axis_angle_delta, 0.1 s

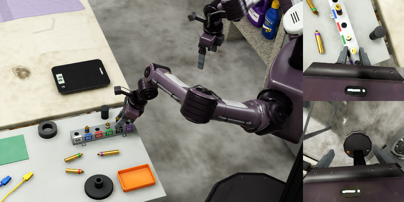R 373 46 273, 0 0 -100, 0 -100 0, 110. L 583 328 57, 44 21 -88, 42 -91 0, 30. Camera -92 1462 1450, 31 -65 -70, -87 -49 6

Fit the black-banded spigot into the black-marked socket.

right position: 0.0 0.0 0.0; rotation: 0.71 -0.69 0.12 0.1
left position: 0.0 0.0 0.0; rotation: -0.83 -0.06 -0.55 0.2
